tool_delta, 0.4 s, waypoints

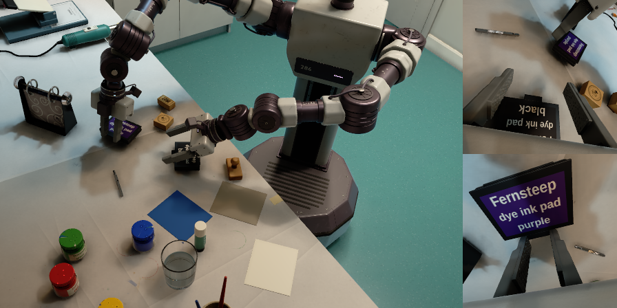R -271 962 937, -11 97 -21, 89 0 -45, 30. L -105 945 901, -83 55 9, 2 -14 99, 82. Camera 1755, 5 73 68, 100 -7 0

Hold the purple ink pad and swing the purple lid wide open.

R474588511490500462491 L500500500500500500500
